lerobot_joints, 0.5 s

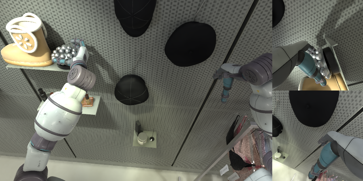R joints -18 147 90 67 -76 111 -144, 493 -213 1877, 2 0 -100, 100 0 2, 119, tips 21 -14 152, 30 130 154, 6 130 155. L joints 1 132 50 84 68 -65 -28, 593 523 1939, 44 89 -13, -90 43 -12, 110, tips 22 7 154, 30 -123 155, 6 -123 155. Torso joints 563. Camera -87 141 2473, 66 4 -75, 8 -100 2
{"right_j1.pos": -18.4, "right_j2.pos": 146.6, "right_j3.pos": 89.8, "right_j4.pos": 66.7, "right_j5.pos": -75.6, "right_j6.pos": 110.6, "right_j7.pos": -144.3, "right_grip.pos": 100, "right_thumb_x.pos": 21.3, "right_thumb_y.pos": -13.6, "right_thumb_z.pos": 151.9, "right_index_x.pos": 29.9, "right_index_y.pos": 129.6, "right_index_z.pos": 153.6, "right_middle_x.pos": 5.7, "right_middle_y.pos": 130.2, "right_middle_z.pos": 154.5, "left_j1.pos": 1.0, "left_j2.pos": 132.4, "left_j3.pos": 50.1, "left_j4.pos": 84.2, "left_j5.pos": 67.5, "left_j6.pos": -65.2, "left_j7.pos": -28.2, "left_grip.pos": 93, "left_thumb_x.pos": 21.6, "left_thumb_y.pos": 7.4, "left_thumb_z.pos": 153.7, "left_index_x.pos": 30.1, "left_index_y.pos": -123.2, "left_index_z.pos": 155.0, "left_middle_x.pos": 6.0, "left_middle_y.pos": -123.4, "left_middle_z.pos": 154.6, "t1.pos": 562.7}

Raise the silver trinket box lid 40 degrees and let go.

{"right_j1.pos": -18.4, "right_j2.pos": 146.6, "right_j3.pos": 89.7, "right_j4.pos": 66.6, "right_j5.pos": -75.6, "right_j6.pos": 110.6, "right_j7.pos": -144.3, "right_grip.pos": 100, "right_thumb_x.pos": 21.2, "right_thumb_y.pos": -13.5, "right_thumb_z.pos": 151.9, "right_index_x.pos": 30.0, "right_index_y.pos": 129.5, "right_index_z.pos": 153.6, "right_middle_x.pos": 5.7, "right_middle_y.pos": 130.2, "right_middle_z.pos": 154.5, "left_j1.pos": 0.9, "left_j2.pos": 132.4, "left_j3.pos": 50.1, "left_j4.pos": 84.2, "left_j5.pos": 67.5, "left_j6.pos": -65.2, "left_j7.pos": -28.2, "left_grip.pos": 100, "left_thumb_x.pos": 21.5, "left_thumb_y.pos": 17.9, "left_thumb_z.pos": 149.6, "left_index_x.pos": 30.1, "left_index_y.pos": -133.2, "left_index_z.pos": 151.9, "left_middle_x.pos": 6.0, "left_middle_y.pos": -134.0, "left_middle_z.pos": 152.6, "t1.pos": 562.7}
